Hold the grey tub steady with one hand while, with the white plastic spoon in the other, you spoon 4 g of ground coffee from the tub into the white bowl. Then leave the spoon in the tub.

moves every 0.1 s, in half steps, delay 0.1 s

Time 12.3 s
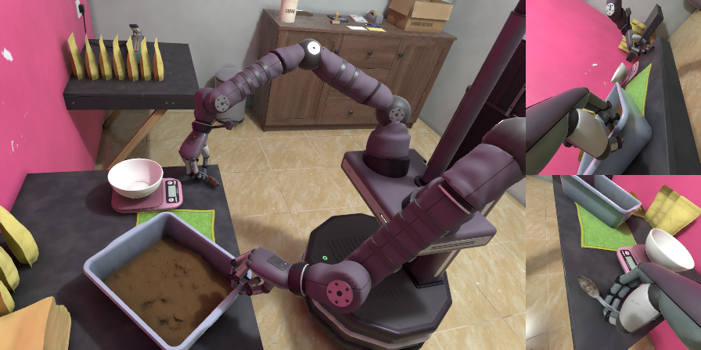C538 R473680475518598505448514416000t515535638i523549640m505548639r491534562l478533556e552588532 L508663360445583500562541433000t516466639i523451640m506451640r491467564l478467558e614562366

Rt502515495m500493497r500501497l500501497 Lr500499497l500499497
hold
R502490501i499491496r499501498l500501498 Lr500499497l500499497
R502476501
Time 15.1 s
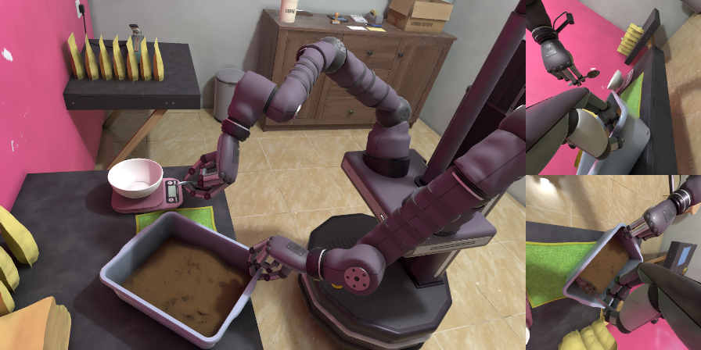C538 R474626397417555490548561438000t515536639i524548640m506549640r490536557l477536552e559575493 L518663369445583500562541433000t516466639i523450641m506453639r491463558l477465552e620556369

R505544406526450538500
R504548405526450538500
R504552405527450539500
R503556407529450540500 Lt497484495m500505497
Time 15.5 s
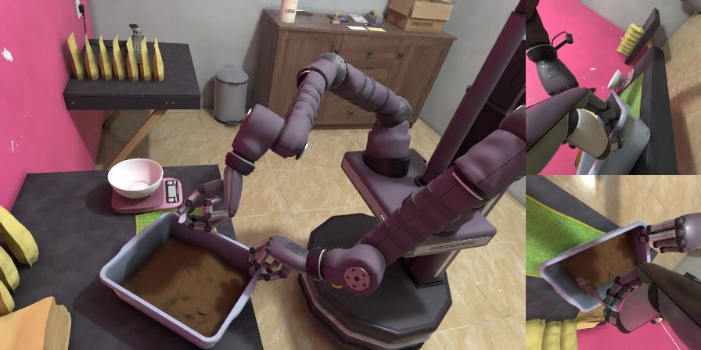C538 R475634376413536468546583468000t515536639i524548640m506549640r490536557l477536552e559585477 L518663369445583500562541433000t516466639i523450641m506453640r491463558l477465552e620556369

R503554416526454536500
R501544433521462529500
R500528455513476518500
R502512479506488510500
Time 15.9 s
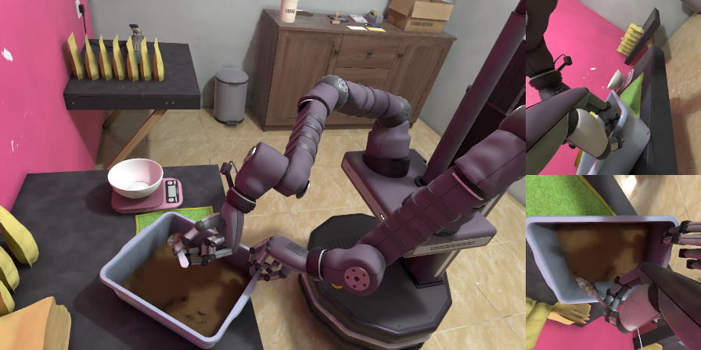C538 R475643360418525449533594493000t515536639i524548640m506549640r490536557l477536552e561595466 L518663369445583500562541433000t516467639i523450641m506453640r491463558l477465552e620556369

hold
hold
R501498503 Lt496484494
hold
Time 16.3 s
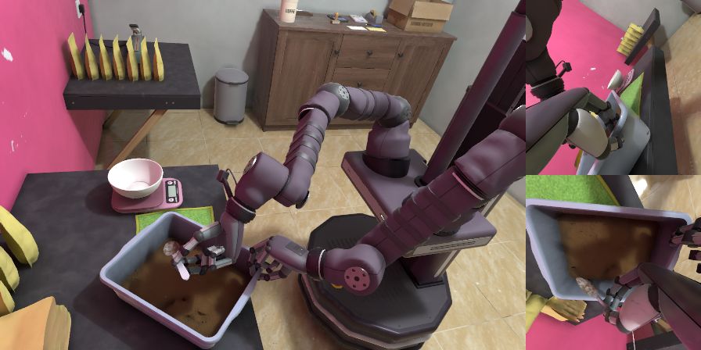C538 R475644358419524447531595496000t515536639i524548640m506549640r490536557l477536552e561596465 L518663369445583500562541433000t516466639i523450641m506453640r491463558l477465552e620556369

R501508503497500496500
R502522505493502492500e489516508
R503546511488504485500e480524517
R506570514481506479500e473530527
R506582514479506476500
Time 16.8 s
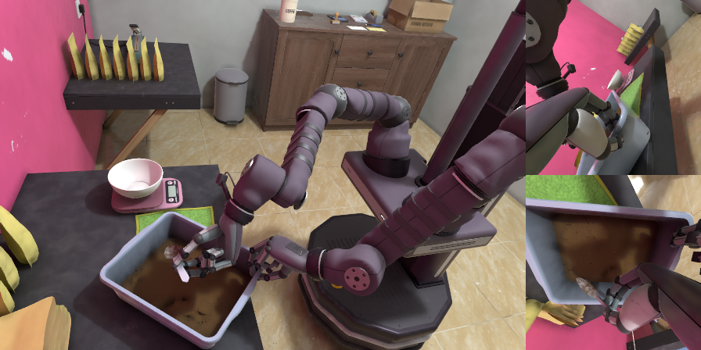C538 R475648359419526447535593492000t515536639i524548640m506549640r490536557l477536552e559598466 L518663369445583500562541433000t515466639i523450641m506453640r491463558l477465552e620556369

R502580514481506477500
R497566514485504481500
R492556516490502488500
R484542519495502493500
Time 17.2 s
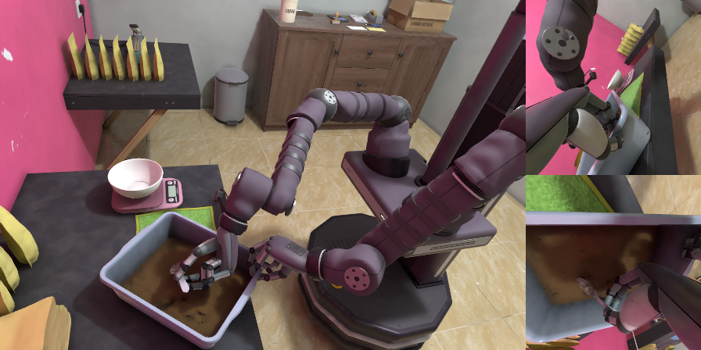C538 R476663361421531447547586480000t515536639i524548640m506549640r490536557l477536552e555604470 L518663369445583500562541433000t515466639i523450640m506453640r491463558l477465552e620556369

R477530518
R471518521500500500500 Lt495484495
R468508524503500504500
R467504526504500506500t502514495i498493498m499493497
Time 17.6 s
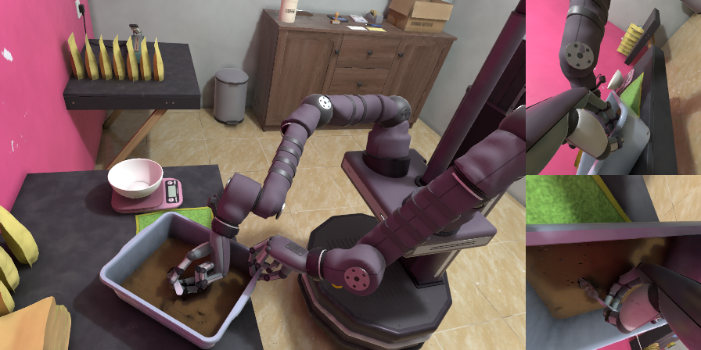C538 R472669364422532447549584478000t515539638i523546639m506547639r490536557l477536552e554608471 L518663369445583500562541433000t515466639i523450640m506453640r491463558l477465552e620556369

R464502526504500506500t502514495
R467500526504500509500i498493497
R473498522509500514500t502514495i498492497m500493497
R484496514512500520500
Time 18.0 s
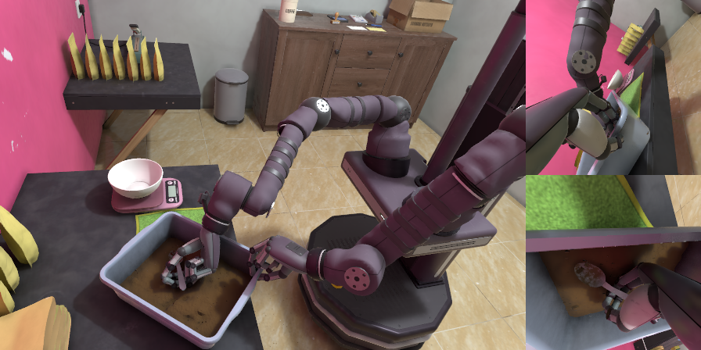C538 R465670368420531448546586480000t515540638i524546640m505546639r490536557l477536552e553611472 L518663369445583500562541433000t515467639i523450640m506453640r491463558l477465552e620556369

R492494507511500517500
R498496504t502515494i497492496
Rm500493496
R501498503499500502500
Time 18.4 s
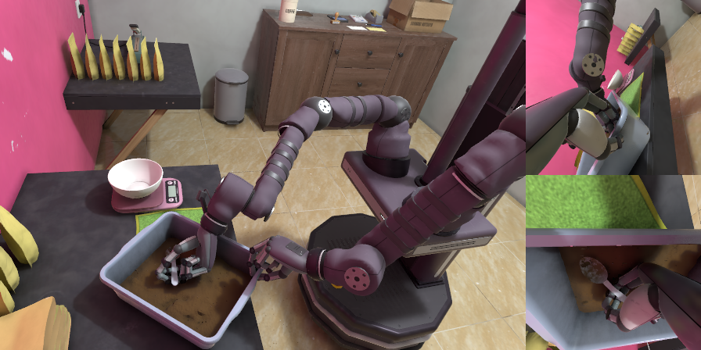C538 R462670370418526449538592486000t515540638i524545640m506545639r490536557l477536552e554610471 L518663369445583500562541433000t515467639i523450640m506453640r491463558l477465552e620556369

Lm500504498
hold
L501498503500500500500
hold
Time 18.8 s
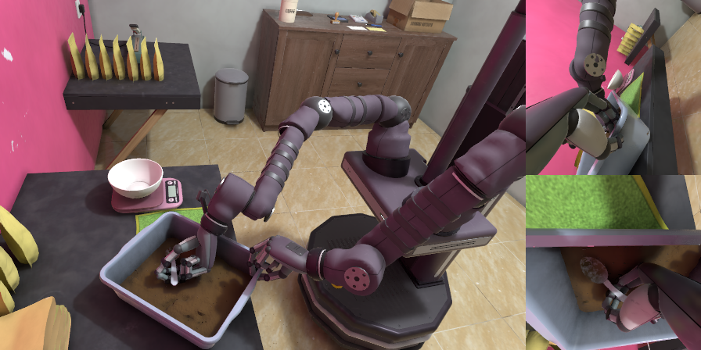C538 R462670370418526449537592486000t515539638i524545640m507545639r490536557l477536552e554610471 L518663369445583500562541433000t515467639i523450640m506453640r491463558l477465552e620556369

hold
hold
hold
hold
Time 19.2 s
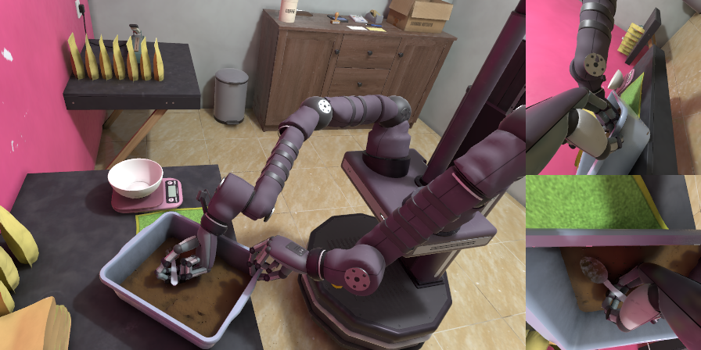C538 R462670370418526449537592486000t515539638i524545640m507545639r490536557l477536552e554610471 L518664369444583500562542433000t515467639i523450640m506453640r491463558l477465552e619556369

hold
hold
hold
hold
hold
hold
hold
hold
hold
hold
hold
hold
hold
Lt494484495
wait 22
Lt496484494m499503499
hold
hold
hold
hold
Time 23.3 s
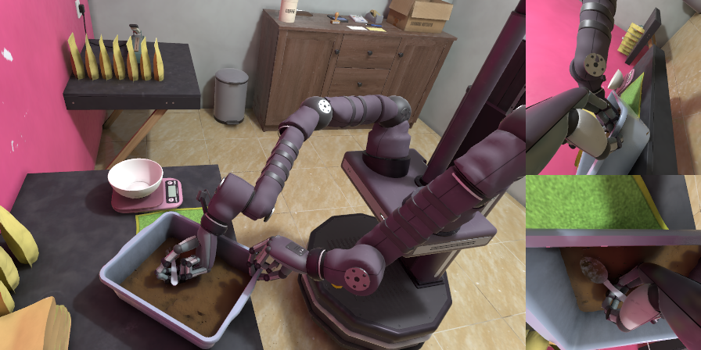C538 R462670370418526449537592486000t515539638i524545640m507545639r490536557l477536552e554610471 L518664369444583500562542433000t514466639i523450641m506452640r491463558l477465552e619556369

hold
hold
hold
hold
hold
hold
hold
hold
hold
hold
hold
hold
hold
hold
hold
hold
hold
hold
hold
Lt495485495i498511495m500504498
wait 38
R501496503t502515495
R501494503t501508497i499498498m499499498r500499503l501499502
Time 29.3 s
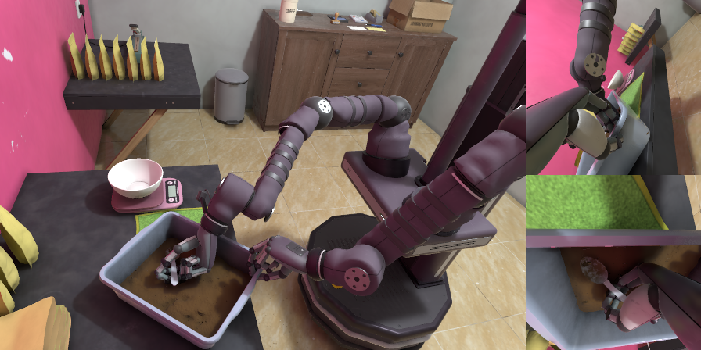C538 R462670370418526449537592486000t515539638i524545640m507545639r490536557l477536552e554610471 L518664369444583500562542433000t514466639i523450641m506453640r491463558l477465552e619556369

R501492503t500492500i501510500m500510500r501498506l501498505
R504492502t500481501i501518501m500517501r501496509l501497509
R504492502t500479502m500518502r500498507l500497508
R504492502i499511500r500499506
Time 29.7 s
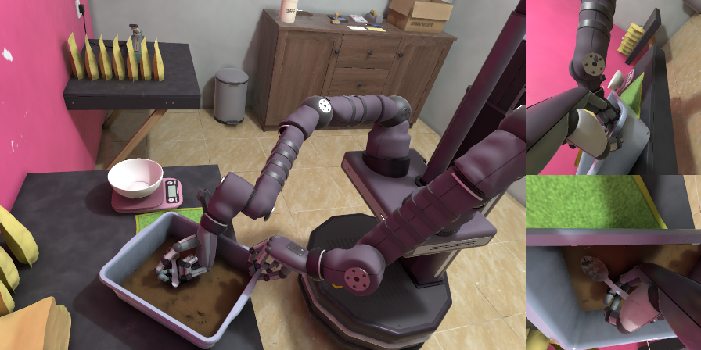C538 R462669370418526449537592486008t515532638i524555640m506555639r491534563l478533557e554609471 L518664369444583500562542433000t514466639i523450641m506453640r491463558l477465552e619556369

R501492503i499505500m500506501r500499504
R502492501l500500501
R502492501m500501500r500500501
R502492501
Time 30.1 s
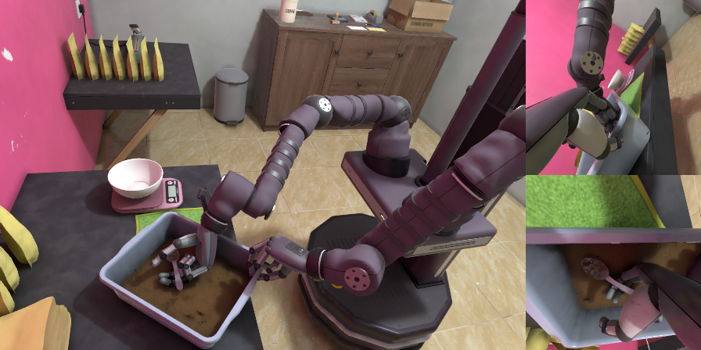C538 R462668370418526449537592486033t515518640i524566641m506567641r491532570l478531562e554608471 L518664369444583500562542433000t514466639i523450641m506453640r491463558l477465552e619556369

Rm500499500
hold
hold
hold
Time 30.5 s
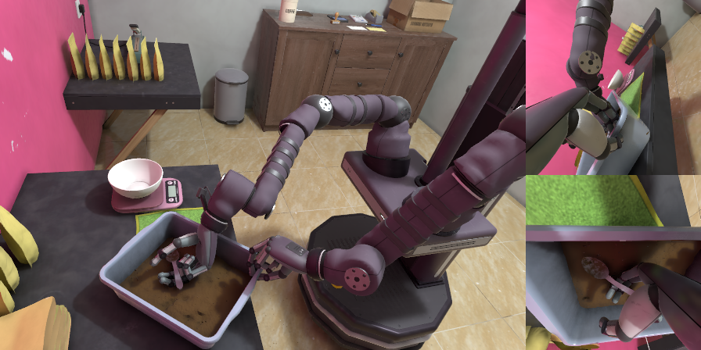C538 R462668370418526449537592486033t515518640i524566641m506566641r491532570l478531563e554608471 L518664369444583500562542433000t514466639i523450641m506453640r491463558l477465552e619556369

hold
R503498504
R502498505
hold
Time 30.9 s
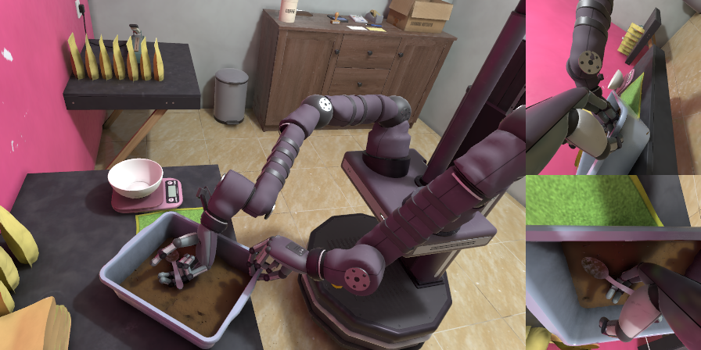C538 R462668370418526449537592486033t515518640i524566641m506566641r491532570l478531563e554608471 L518664369444583500562542433000t514466639i523450641m506453640r491463558l477465552e619556369

hold
hold
hold
hold
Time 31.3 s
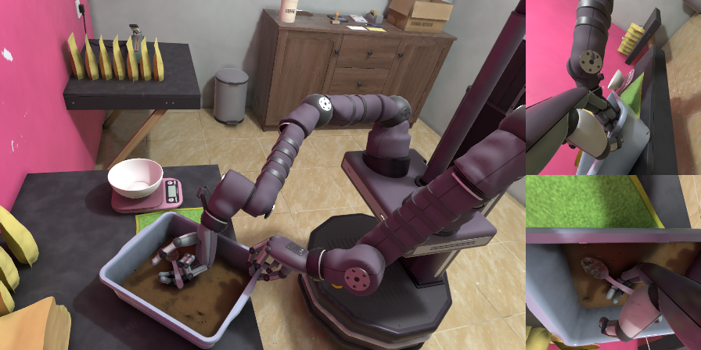C538 R462668370418526449537592486033t515518640i524566641m506566641r491532570l478531563e554608471 L518664369444583500562542433000t514466639i523450641m506453640r491463558l477465552e619556369

hold
hold
hold
hold
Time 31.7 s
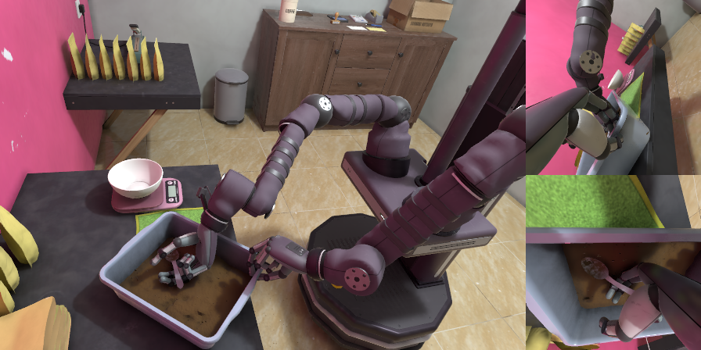C538 R462668370418526449537592486033t515518640i524566641m506566641r491532570l478531563e554608471 L518664369444583500562542433000t514466639i523450641m506453640r491463558l477465552e619556369

hold
hold
hold
hold
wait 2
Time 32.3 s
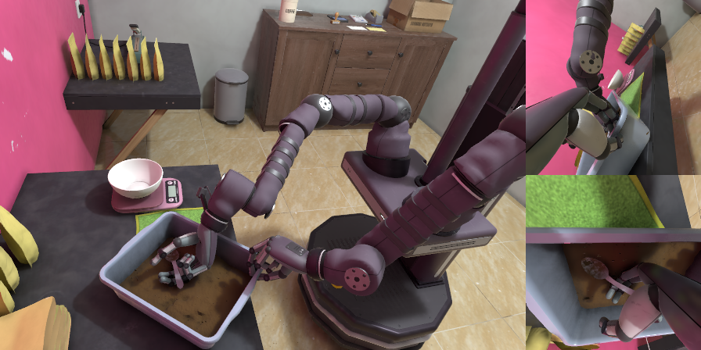C538 R462668370418526449537592486033t515518640i524566641m506566641r491532570l478531563e554608471 L518664369444583500562542433000t514466639i523450641m506453640r491463558l477465552e619556369

hold
hold
hold
hold
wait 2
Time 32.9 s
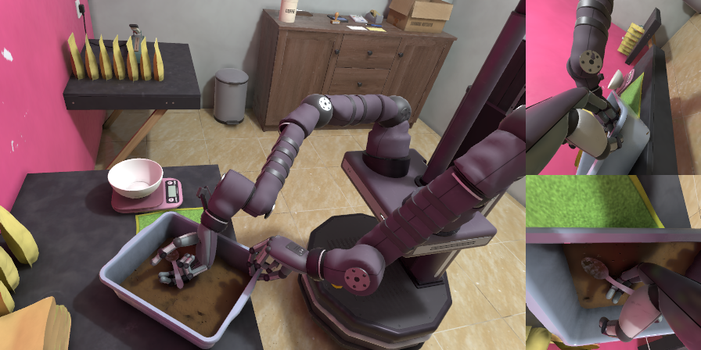C538 R462668370418526449537592486033t515518640i524566641m506566641r491532570l478531563e554608471 L518664369444583500562542433000t514466639i523450641m506453640r491463558l477465552e619556369

hold
hold
hold
hold
hold
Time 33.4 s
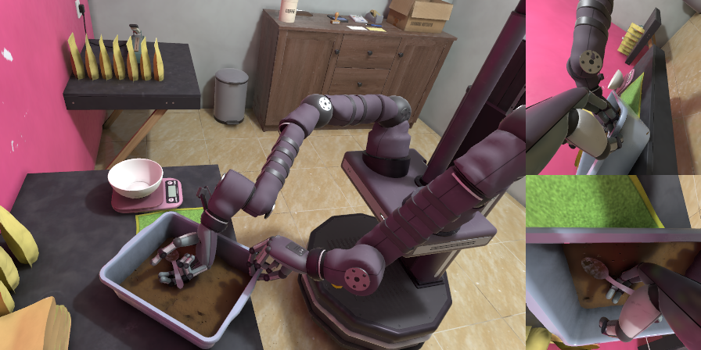C538 R462668370418526449537592486033t515518640i524566641m506566641r491532570l478531563e554608471 L518664369444583500562542433000t514466639i523450641m506453640r491463558l477465552e619556369

hold
hold
hold
hold
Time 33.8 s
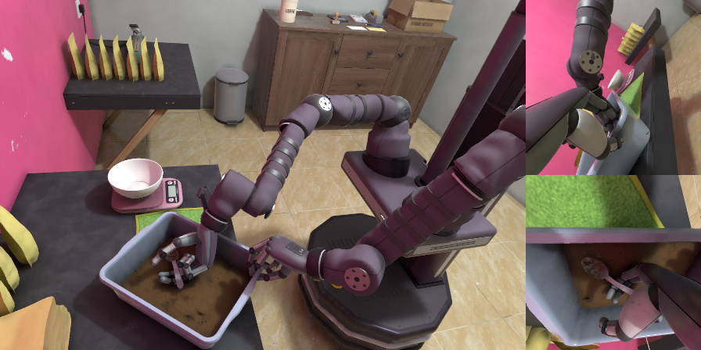C538 R462668370418526449537592486033t515518640i524566641m506566641r491532570l478531563e554608471 L518664369444583500562542433000t514466639i523450641m506453640r491463558l477465552e619556369

hold
hold
hold
hold
Lt495486495i498512494
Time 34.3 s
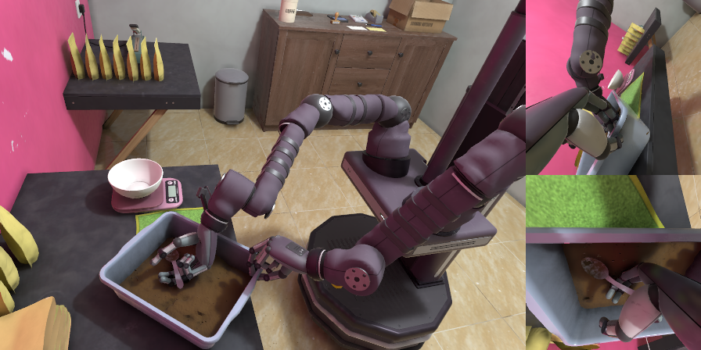C538 R462668370418526449537592486033t515518640i524566641m506566641r491532570l478531563e554608471 L518664369444583500562542433000t514466639i523450641m506453640r491463558l477465552e619556369

hold
hold
hold
hold
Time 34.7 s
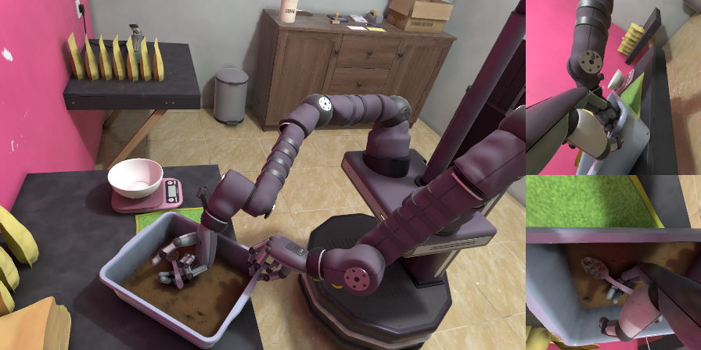C538 R462668370418526449537592486033t515518640i524566641m506566641r491532570l478531563e554608471 L518664369444583500562542434000t514467639i523451640m506453640r491463558l477465552e619556369

hold
hold
hold
hold
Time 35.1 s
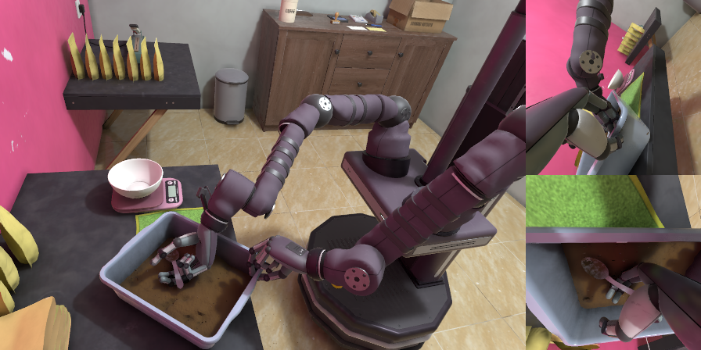C538 R462668370418526449537592486033t515518640i524566641m506566641r491532570l478531563e554608471 L518664369444583500562542434000t514467639i523451640m506453640r491463558l477465552e619556369

hold
hold
hold
hold
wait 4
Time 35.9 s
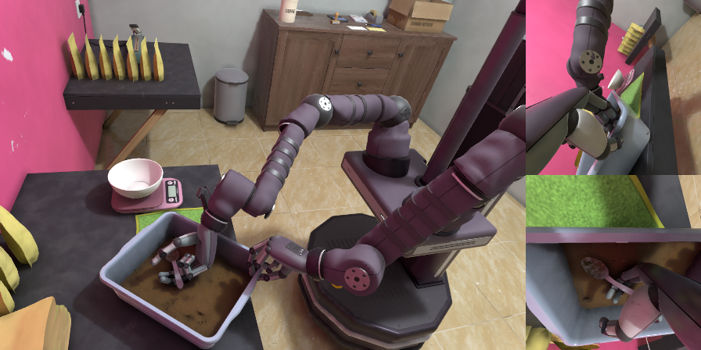C538 R462668370418526449537592486033t515518640i524566641m506566641r491532570l478531563e554608471 L518664369444583500562542434000t514467639i523451640m506453640r491463558l477465552e619556369

hold
hold
hold
Rt501511500
Rt503519496
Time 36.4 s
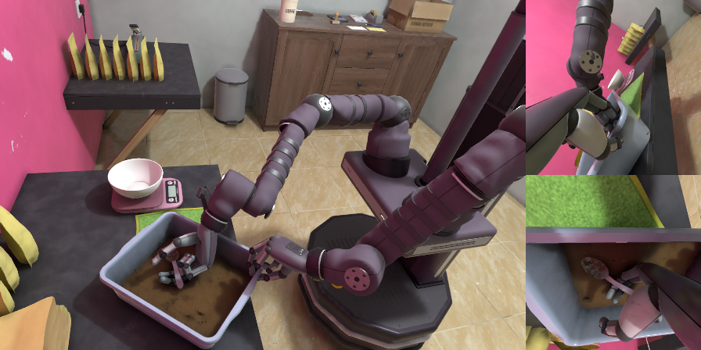C538 R462668370418526449537592486033t515518640i524566641m506566641r491532570l478531563e554608471 L518664369444583500562542434000t514467639i523451640m506453640r491463558l477465552e619556369

Rt503519496
Rt503518495
Rt502515496
Rt502513496
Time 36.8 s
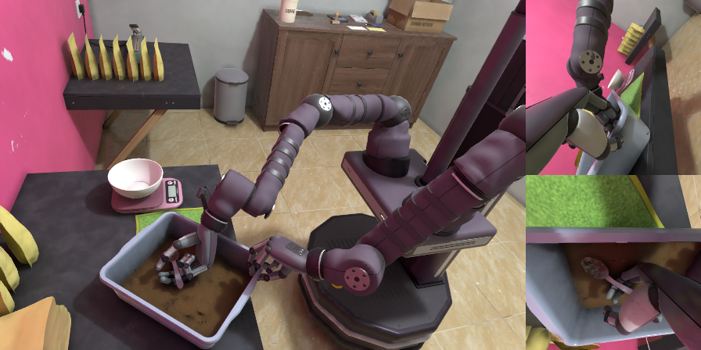C538 R462668370418526449537592486011t518540636i524566641m506566641r491532570l478531563e554608471 L518664369444583500562542434000t514467639i523451640m506453640r491463558l477465552e619556369

Rt501509497
hold
hold
hold
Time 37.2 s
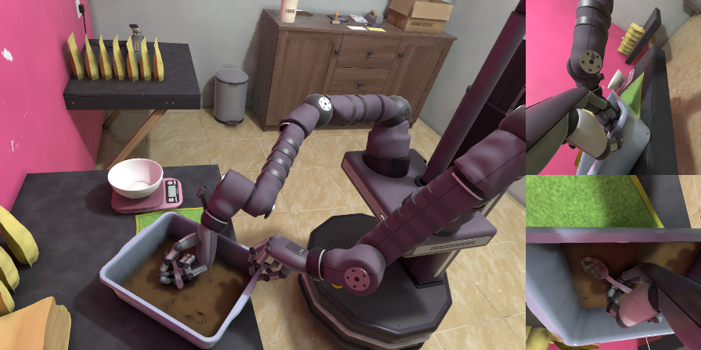C538 R462668370418526449537592486000t520553632i524566641m506566641r491532570l478531563e554608471 L518664369444583500562542434000t514467639i523451640m506453640r491463558l477465552e619556369

hold
hold
hold
hold
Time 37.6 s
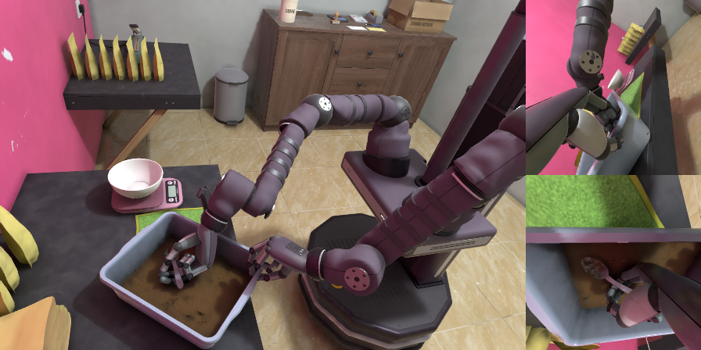C538 R462668370418526449537592486000t520554631i524566641m506566641r491532570l478531563e554608471 L518664369444583500562542434000t514467639i523451640m506453640r491463558l477465552e619556369

hold
hold
hold
hold
hold
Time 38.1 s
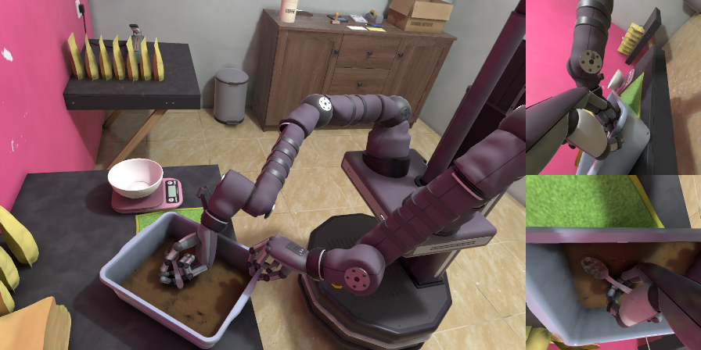C538 R462668370418526449537592486000t520554631i524566641m506566641r491532570l478531563e554608471 L518664369444583500562542434000t514467639i523451640m506453640r491463558l477465552e619556369

hold
hold
hold
hold
hold
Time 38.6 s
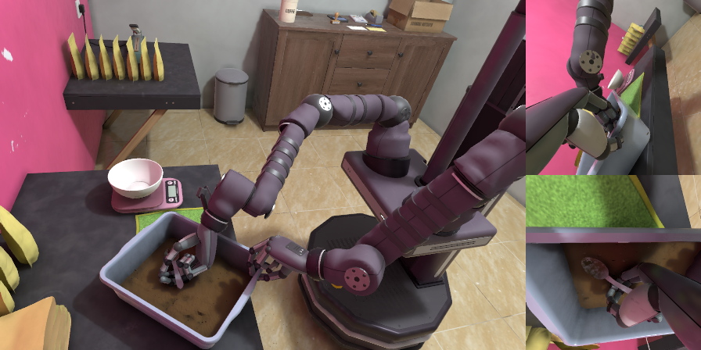C538 R462668370418526449537592486000t520554631i524566641m506566641r491532570l478531563e554608471 L518664369444583500562542434000t514467639i523451640m506453640r491463558l477465552e619556369

hold
hold
hold
hold
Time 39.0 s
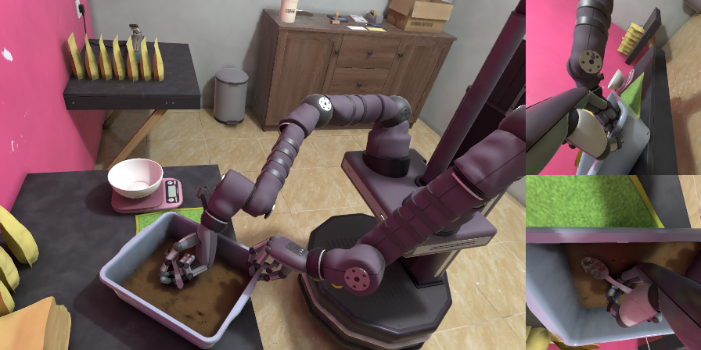C538 R462668370418526449537592486000t520554631i524566641m506566641r491532570l478531563e554608471 L518663369444583500562542434000t514467639i523451640m506453640r491463558l477465552e619556369

hold
hold
hold
hold
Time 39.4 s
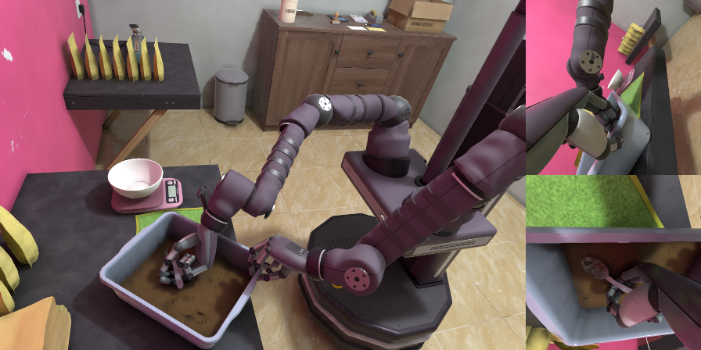C538 R462668370418526449537592486000t520554631i524566641m506566641r491532570l478531563e554608471 L518663369444583500562542434000t514467639i523451640m506453640r491463558l477465552e619556369

hold
hold
hold
hold
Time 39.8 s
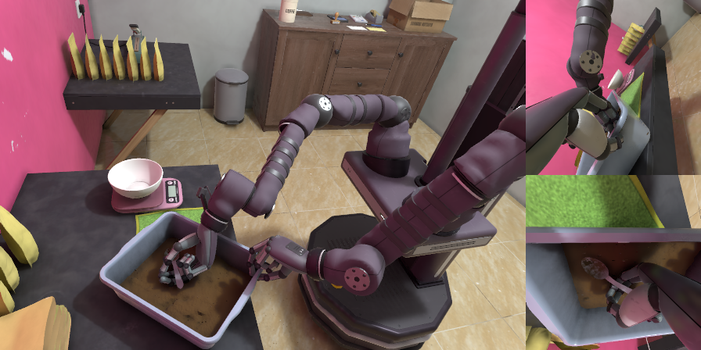C538 R462668370418526449537592486000t520554631i524566641m506566641r491532570l478531563e554608471 L518663369444583500562542434000t514467639i523451640m506453640r491463558l477465552e619556369

hold
hold
hold
hold
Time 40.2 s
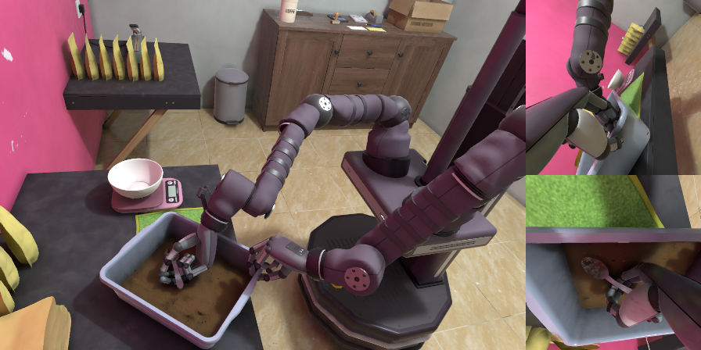C538 R462668370418526449537592486000t520554631i524566641m506566641r491532570l478531563e554608471 L518663369444583500562542434000t514467639i523451640m506453640r491463558l477465552e619556369

hold
Lt496485495m500503499
hold
hold
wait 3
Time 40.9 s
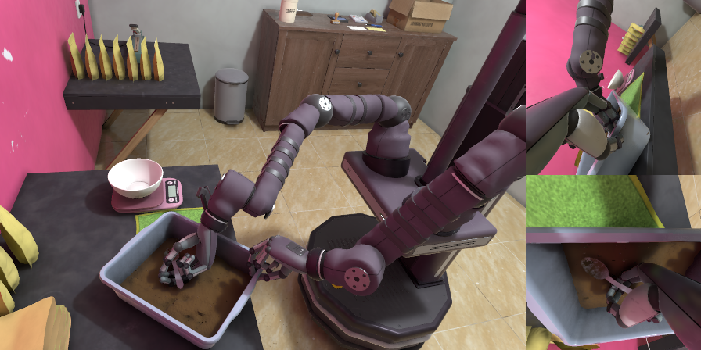C538 R462668370418526449537592486000t520554631i524566641m506566641r491532570l478531563e554608471 L518663369444583500562542434000t514467639i523451640m506453640r491463558l477465552e619556369

hold
hold
hold
hold
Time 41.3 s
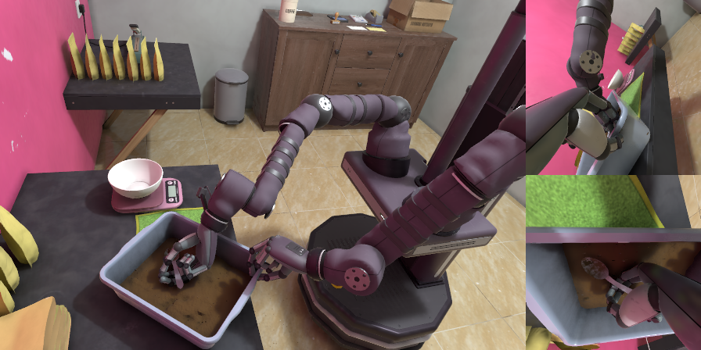C538 R462668370418526449537592486000t520554631i524566641m506566641r491532570l478531563e554608471 L518663369444583500562542434000t514467639i523451640m506453640r491463558l477465552e619556369

hold
hold
hold
hold
